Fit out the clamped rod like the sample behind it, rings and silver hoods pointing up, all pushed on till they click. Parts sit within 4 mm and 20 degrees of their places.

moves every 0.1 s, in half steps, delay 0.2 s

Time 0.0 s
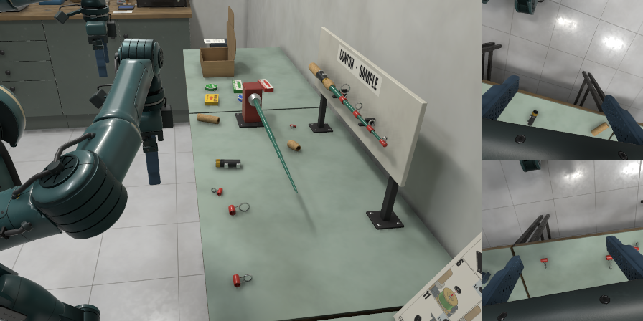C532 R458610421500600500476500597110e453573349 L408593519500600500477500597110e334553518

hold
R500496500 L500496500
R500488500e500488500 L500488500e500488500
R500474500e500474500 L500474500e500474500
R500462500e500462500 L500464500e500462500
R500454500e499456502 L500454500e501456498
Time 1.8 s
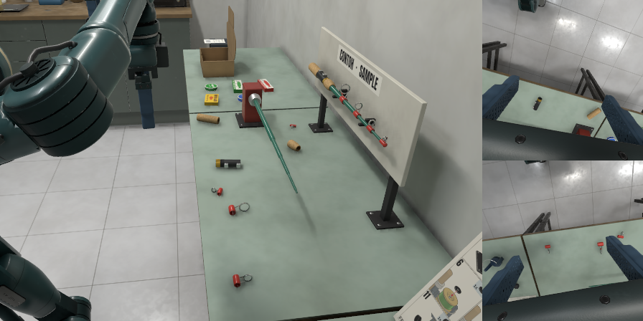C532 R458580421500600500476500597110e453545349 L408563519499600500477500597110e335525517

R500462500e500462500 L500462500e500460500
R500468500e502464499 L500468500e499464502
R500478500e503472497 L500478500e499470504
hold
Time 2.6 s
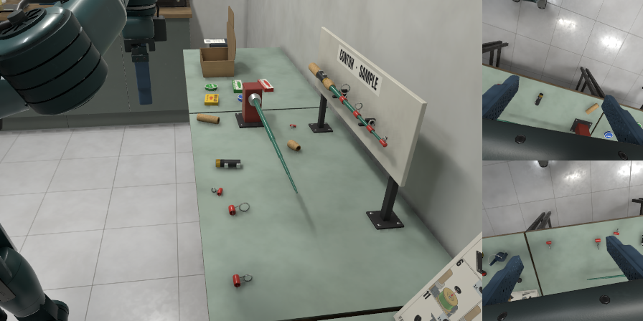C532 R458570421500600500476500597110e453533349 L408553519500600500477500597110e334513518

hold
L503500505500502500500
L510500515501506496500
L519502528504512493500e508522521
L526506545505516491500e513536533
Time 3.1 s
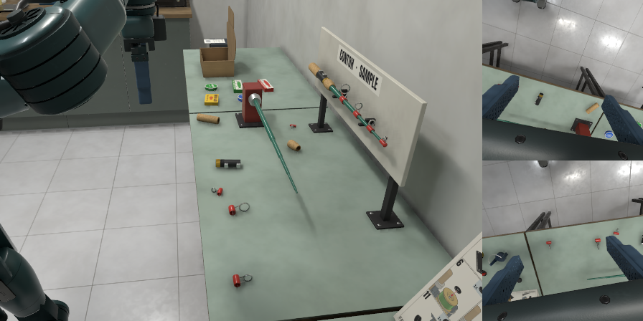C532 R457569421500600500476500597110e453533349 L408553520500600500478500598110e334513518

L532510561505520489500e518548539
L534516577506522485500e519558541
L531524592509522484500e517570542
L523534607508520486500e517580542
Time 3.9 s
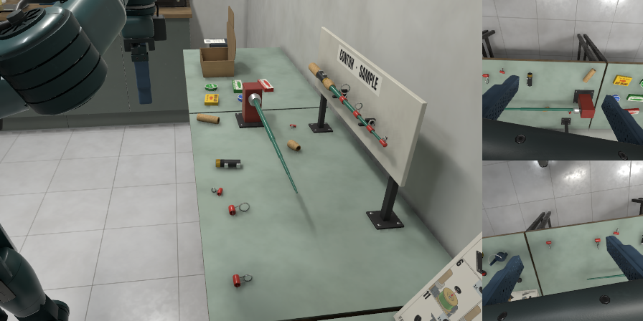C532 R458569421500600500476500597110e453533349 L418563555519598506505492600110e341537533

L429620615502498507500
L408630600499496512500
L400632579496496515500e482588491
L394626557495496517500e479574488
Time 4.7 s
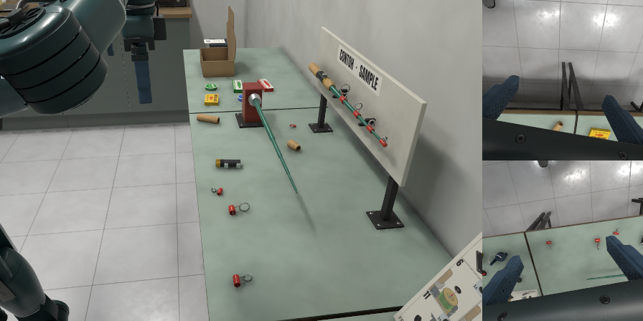C532 R457569421500600500476500597110e453533349 L384613592505600502503497600110e337577534

L479518500499498504500
hold
L502500501
L502500501
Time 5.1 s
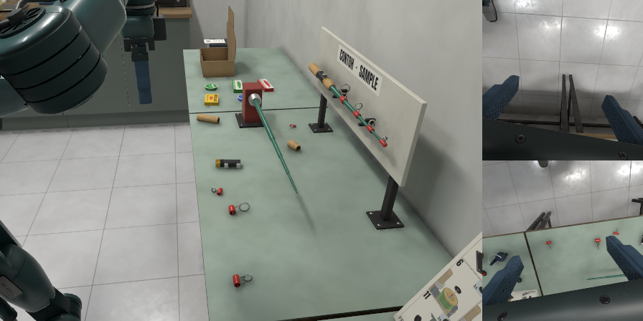C532 R457569421500600500476500597110e453533349 L375621593500600500502500600110e334583532

hold
B502502497
B506507490
B512514479
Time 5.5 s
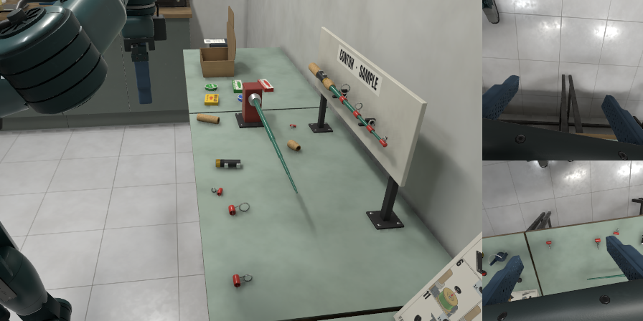C532 R458569421500600500476500597110e453533349 L376621593500600500502500600110e334583532

B518520469
B523525461
B527529456
B529532452
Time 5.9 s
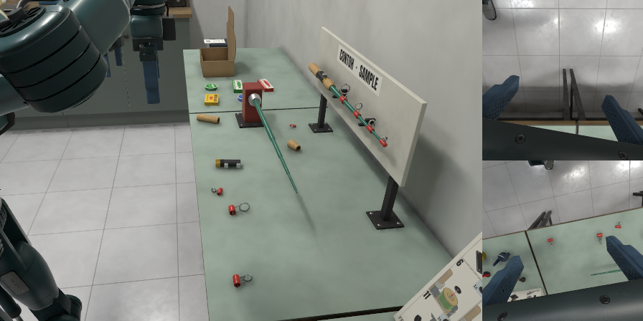C532 R463569422500600500483500599110e454533349 L394621599500600500509500600110e345583540

B530532451
B530531451
B528529454
B524526460
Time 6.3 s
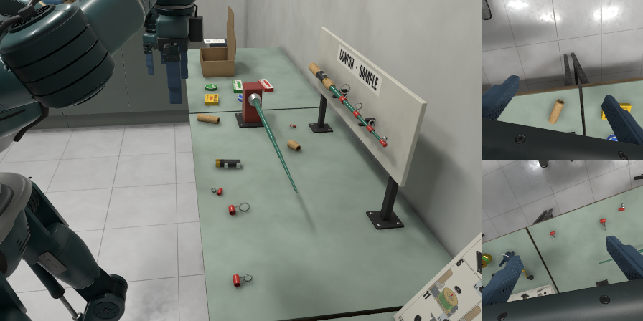C532 R475569422500600500498500600110e454533351 L432621608500600500524500597110e375583555

B519521468
B513515476
B508509486
hold
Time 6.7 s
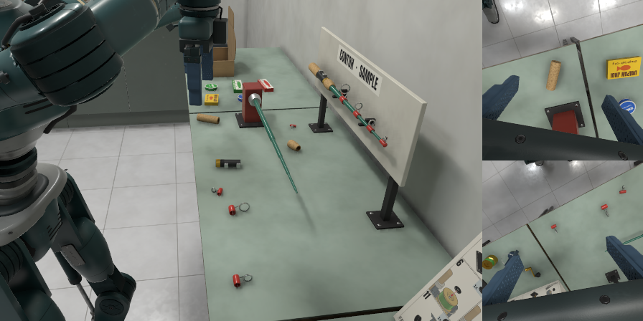C532 R484569421500600500509500600110e456533353 L463621610500600500535500594110e402583565

hold
hold
hold
hold
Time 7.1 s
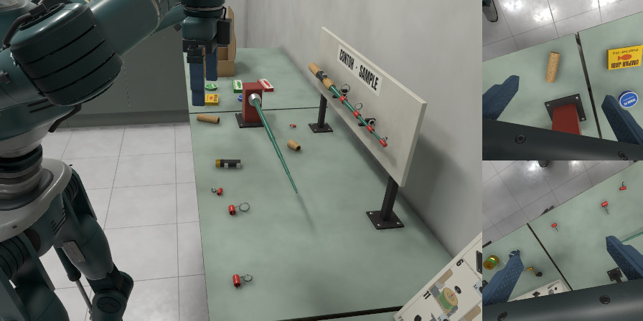C532 R485569420500600500511500599110e456533353 L467621610500600500536500593110e407583567

R498498472499500496500e481484472 L502520501500500500492
R494496440498500491500e464478444 L499542502500500500476
R489494409500500487500e454492420 L498564501
R488492392498500485500e446508405 L501580502500500500473
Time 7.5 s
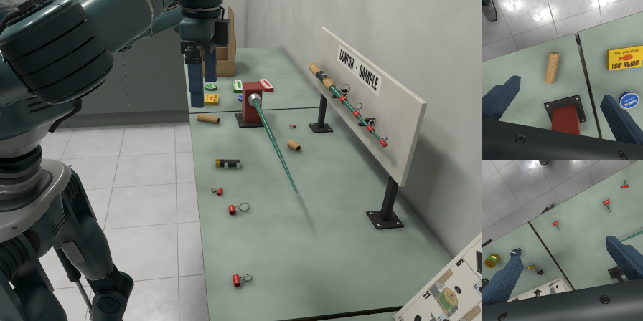C532 R484569416503600499511500599110e454532351 L467624610500600500536500593102e407583567

R488490382499500483500e437516402 L501588502
R489492380497500482500e427516408 L501590502500500500476
R487492380496500484500 L501590502
R487490382496500484500 L501586502501500498490
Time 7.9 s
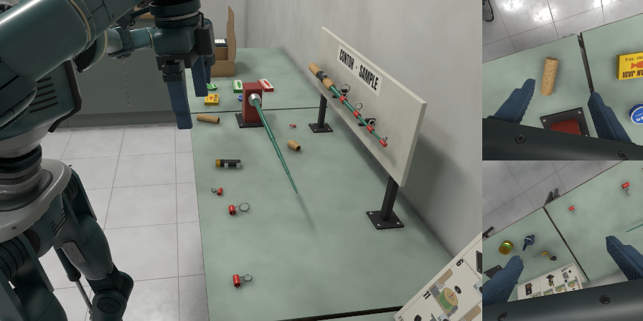C532 R482567393515599499511500599110e443532331 L467642611500600500536500593066e407588565

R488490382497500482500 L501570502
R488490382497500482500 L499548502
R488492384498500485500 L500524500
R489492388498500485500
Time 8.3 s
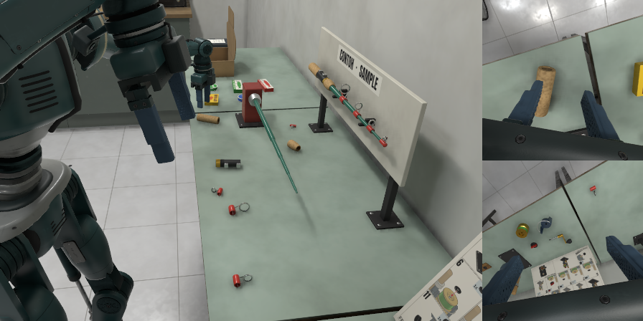C532 R480565367528596497510500599110e425539314 L467658611500600500536500593052e411594562

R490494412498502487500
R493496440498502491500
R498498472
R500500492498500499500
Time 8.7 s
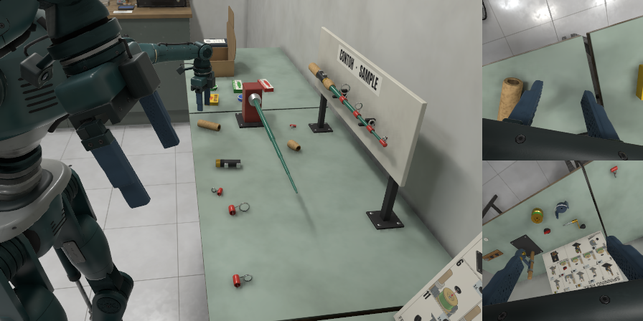C532 R477564345538593496511500599110e407547305 L467660611500600500536500593052e411595561

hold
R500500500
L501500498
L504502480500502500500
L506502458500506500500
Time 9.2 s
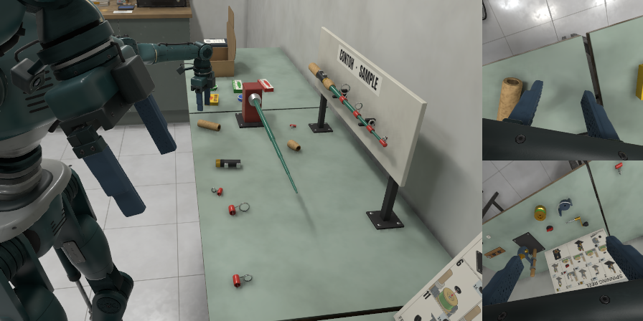C532 R477563343538592495511501599110e404548304 L467660611500600500536500593052e411595561

L506502443499508502500
L508504438500508500500
L508506436500508500500
L507510440500508500494
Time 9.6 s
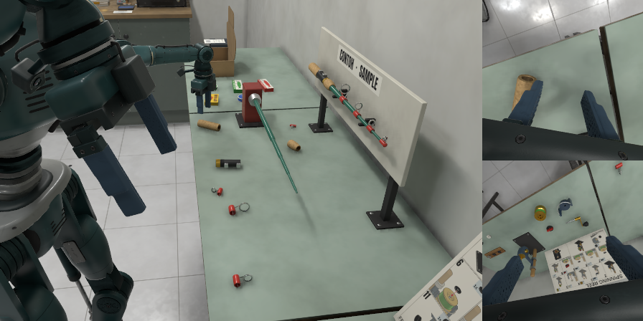C532 R477563343538592495511501599110e404548304 L468661604500600500539500592052e407597561

L507526456500506500500
L505542476498504499495
L503542490
L501532498
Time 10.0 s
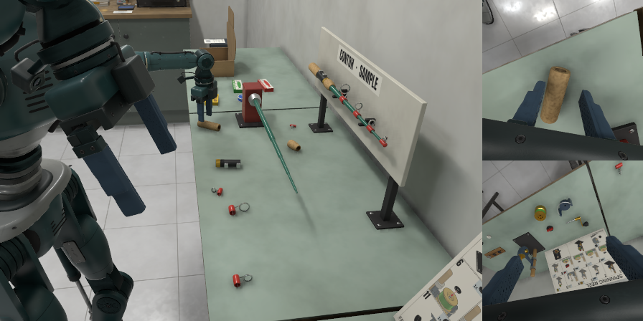C532 R477563343538592495511501599110e404548304 L470664591500600501544499590046e402601559

L498516499
hold
hold
L500500500500500500460
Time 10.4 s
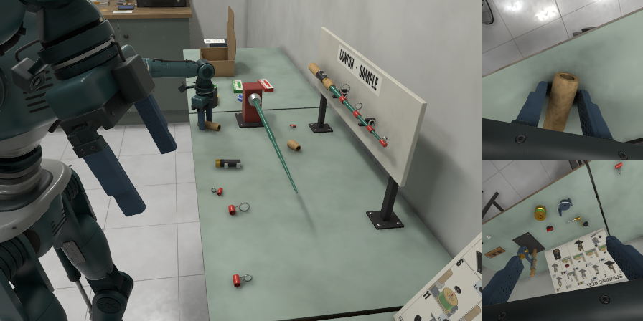C532 R477563343538592495511501599110e404548304 L470671590500600500545500589041e403604557

hold
hold
hold
hold
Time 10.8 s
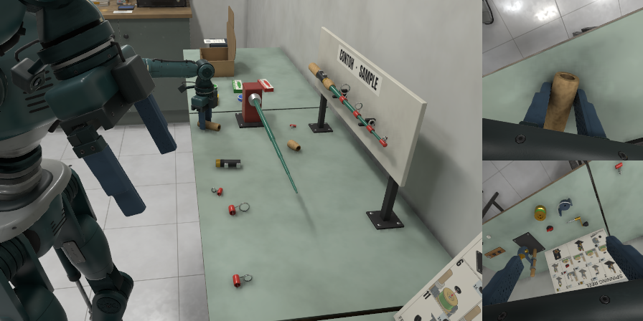C532 R477563343538592495511501599110e404548304 L470671590500600500545500589029e403604557

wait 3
L501472502500504500500
L502440501500508500500
L504410493501522498500
L509398478501534498500
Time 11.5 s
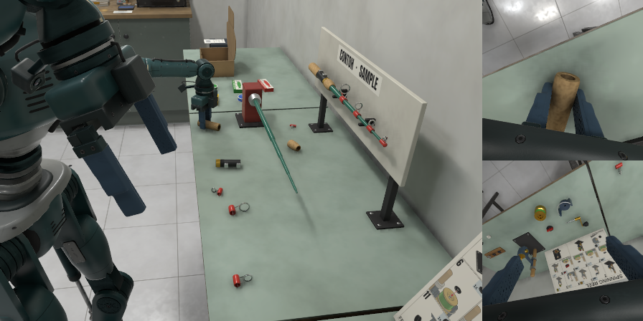C532 R477563343538592495511501599110e404548304 L470669590500600500546500589028e403603558

L521418443501534498500
L533448409501528498500
L539476393501522498500
L541492387499518498500
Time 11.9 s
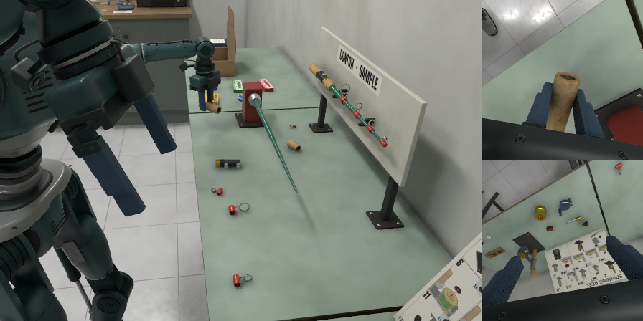C532 R477563343538592495511501599110e404548304 L472649584502600501563498577028e400597561

L542500383499514498500
L542502383498514499500
L542502383498514499500
L542500383499514498500
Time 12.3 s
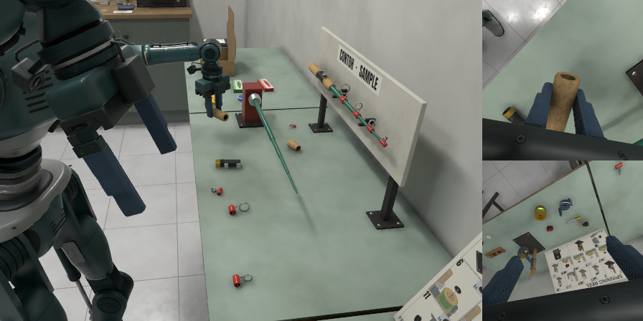C532 R477563343538592495511501599110e404548304 L481646560503600501574497567028e404598561

L544500384499514498500
L542500383501514498500
L542500383501514498500
L542500383499514498500
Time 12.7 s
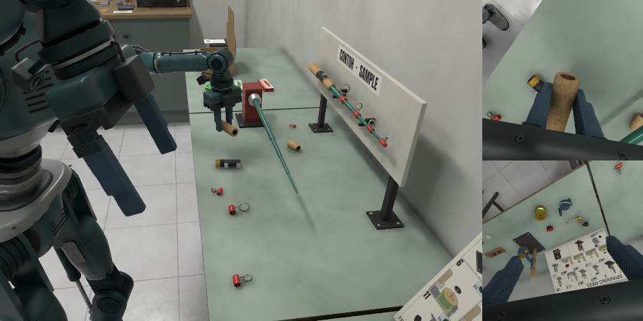C532 R477563343538592495511501599110e404548304 L490646535504600501581496559028e417602556

L542500385499514498500e572520444
L542500385501514498500e574514440
L541498387501514498500
L540500385501514498500
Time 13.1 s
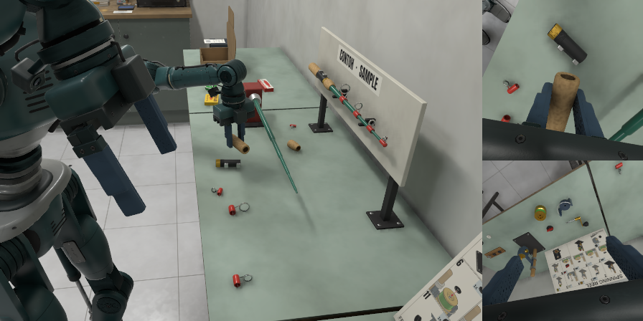C532 R477563343538592495511501599110e404548304 L499646510505600501586495550028e433609545

L540500385501514498500
L540500385501516498500
L542498385501516498500
L541498387501514498500
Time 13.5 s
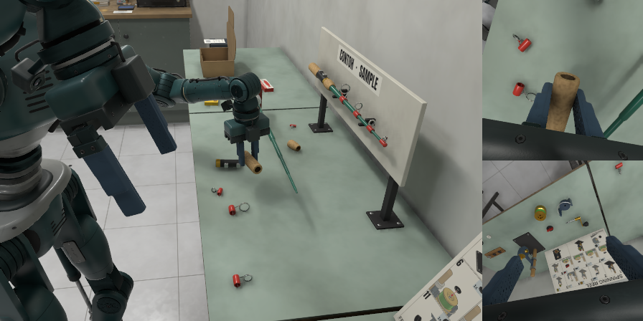C532 R477563343538592495511501599110e404548304 L508647485506600501591494541028e448612528

L539500386501514498500
L539500386501514498500
L542500385501514498500
L546500393501514498500
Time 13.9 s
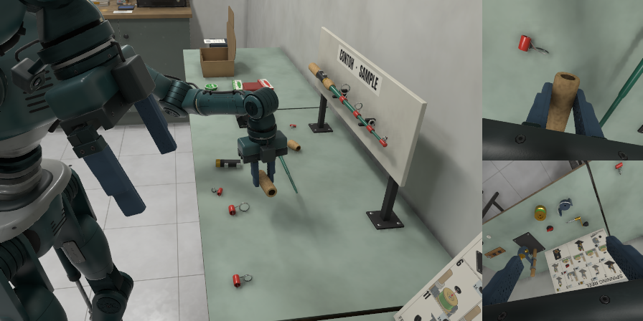C532 R477563343538592495511501599110e404548304 L517647460507600501595493530028e460610507

L556500416501514498500
L567500442501512498500
L562502474499508498500
L545502509499506498500
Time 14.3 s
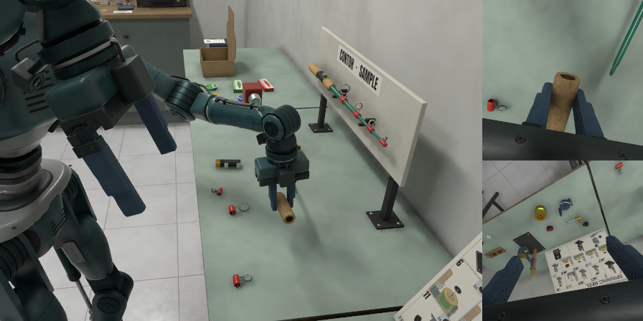C532 R477563343538592495511501599110e404548304 L528647437507600502598493520028e468600485

L526502524
L512500516
L503500505
hold
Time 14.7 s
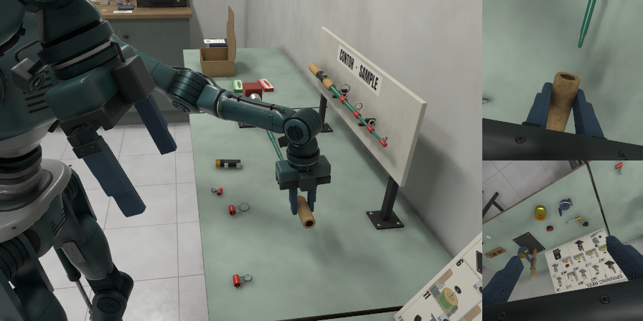C532 R477563343538592495511501599110e404548304 L538647436508600501599492515028e471592477

hold
L497500518
L493500531
L491502537
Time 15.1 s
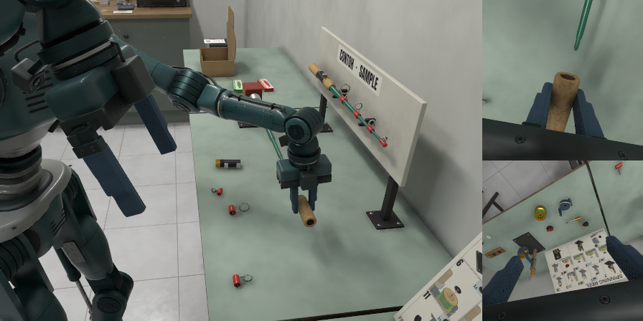C532 R477563343538592495511501599110e404548304 L538647436508600501599492515028e471592477

L493500540
L492500556
L489500574
L486502590
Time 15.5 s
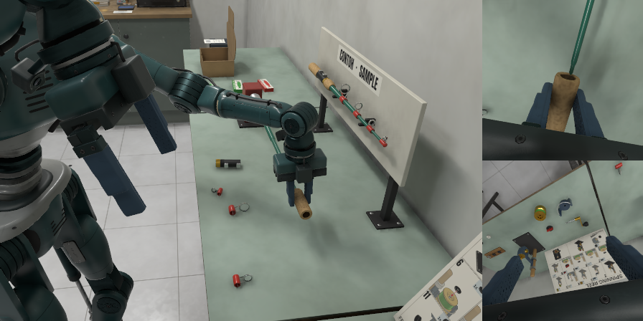C532 R477563343538592495511501599110e404548304 L536647444508600501598491515028e470596486

L486502598
L486500600
L486500598
L486500600
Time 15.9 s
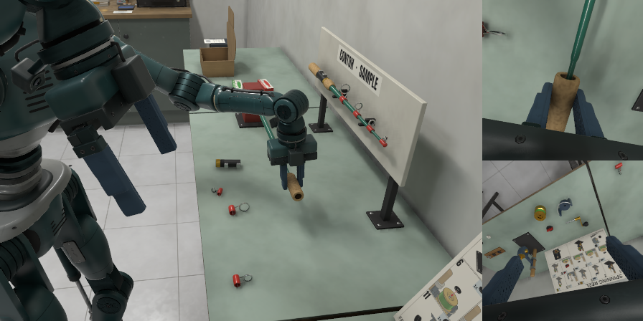C532 R477563343538592495511501599110e404548304 L534647463509600501598491515028e466602502

L486502600
L486502600
L486500598
L486498590
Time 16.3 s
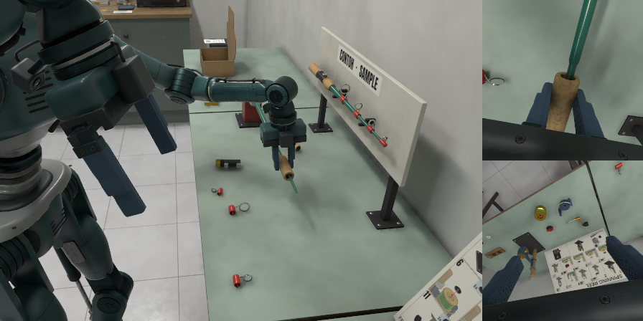C532 R477563343538592495511500599110e404548304 L530647485509600501598491515028e460604519

L488500578
L492500556
L493500538
L496498528
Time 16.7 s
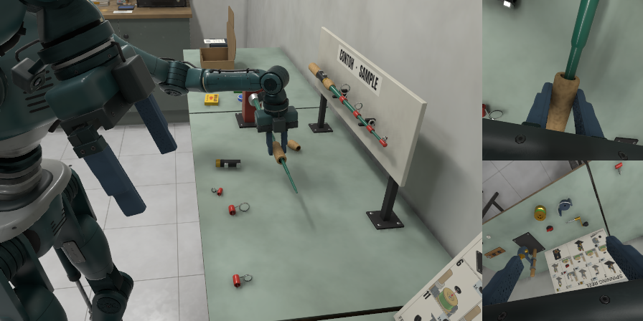C532 R477563343538592495511501599110e404548304 L527647504509600501598491515028e454603531

L497498526
L497500516
hold
hold
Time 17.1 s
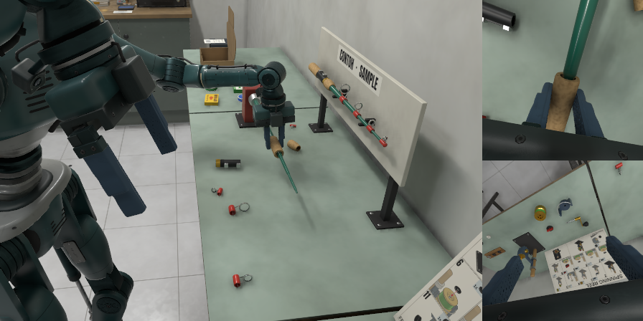C532 R477564343538592495511501599110e404548304 L527647511509600501599491515027e452602535

hold
L494498529
L490498555
L488500571
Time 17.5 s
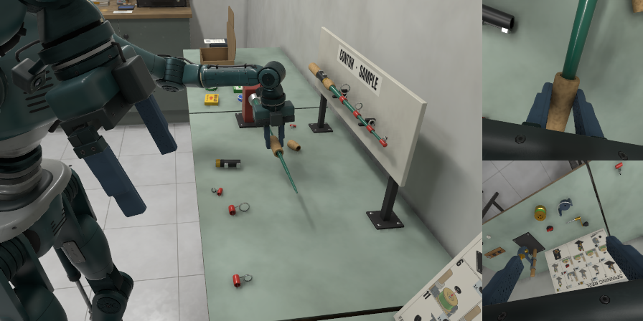C532 R477564343538592495511501599110e404548304 L527647512509600500599491514027e451602535

L485500579
L484498583
L486498583
L486500585
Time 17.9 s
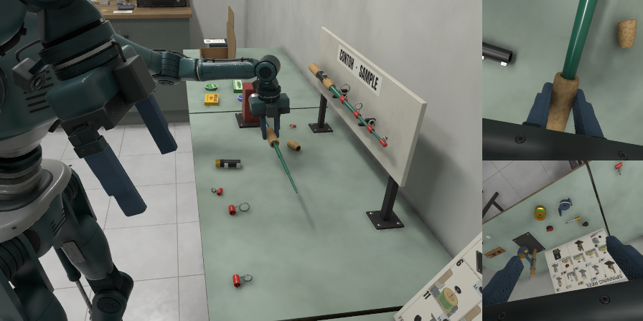C532 R477563343538592495511501599110e404548304 L524647528509600501598491515027e447600542

L486500583
L486500583
L486500583
L486500583502498501500
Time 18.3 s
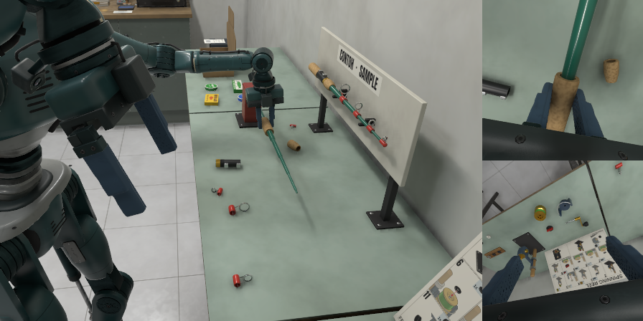C532 R477563343538592495511501599110e404548304 L522647546509600501598491515027e442596548

L487500582
L486500583
L486500583
L487500580
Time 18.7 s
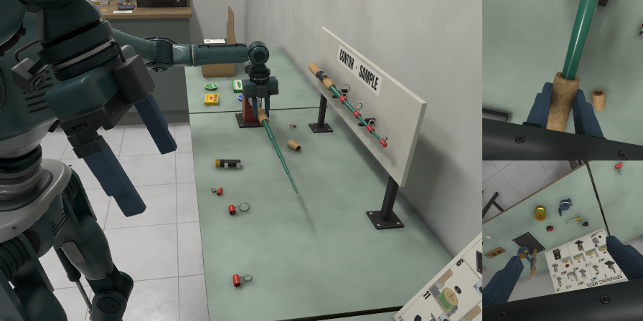C532 R477563343538592495511501599110e404548304 L519647564509600501598491515027e440593552

L488500569
L491500554501500502500
L494500536
L497500518
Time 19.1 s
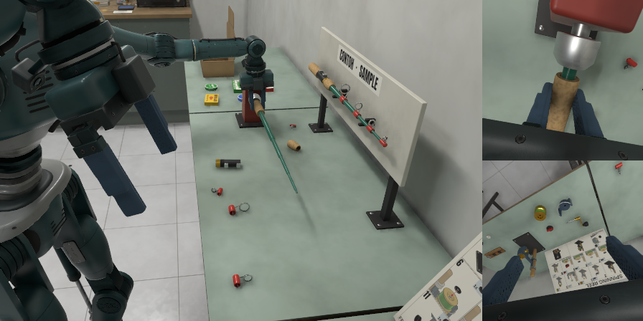C532 R477563343538592495511501599110e404548304 L517647580509600501598491515027e441590553

hold
hold
hold
L498500506
L498500501502500501515
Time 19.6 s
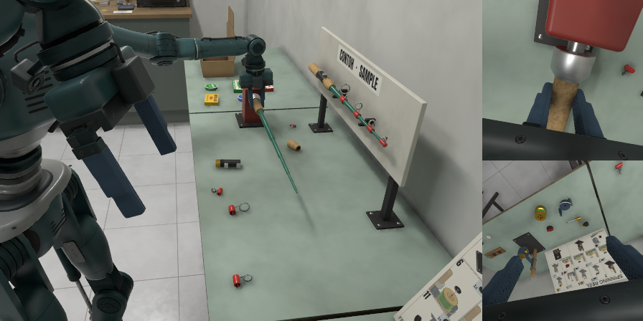C532 R477564343538592495511500599110e404548304 L516647582508600501599492515027e443588552

hold
hold
L503498497
L503494497
